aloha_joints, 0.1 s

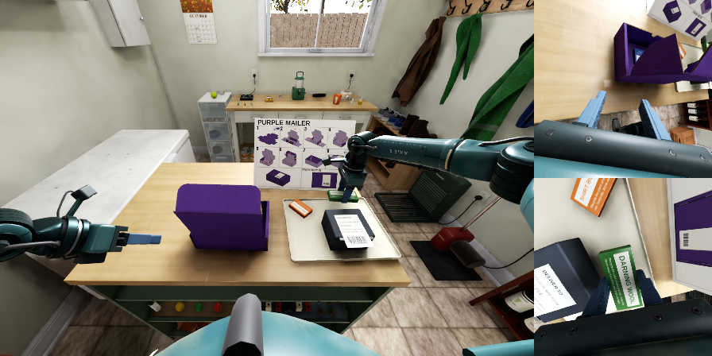R joints 93 44 -111 71 -82 72 -55, 557 -327 85, 1 0 -100, 99 -17 1, 43. L joints 77 91 -90 132 -91 41 22, 382 258 158, 42 -48 -77, -35 -87 36, 55. Torso joints 480. Base. Camera 114 -8 539, 78 -7 -62, -9 -100 0
[1.337, 1.596, -1.563, 2.308, -1.587, 0.718, 0.386, 0.50, 1.622, 0.766, -1.941, 1.238, -1.431, 1.258, -0.958, 0.39, 0.480, 0.000, 0.000, 0.000]

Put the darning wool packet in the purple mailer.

[1.335, 1.596, -1.566, 2.306, -1.588, 0.715, 0.384, 0.50, 1.669, 0.693, -1.952, 1.324, -1.426, 1.274, -0.815, 0.30, 0.481, 0.000, 0.000, 0.000]
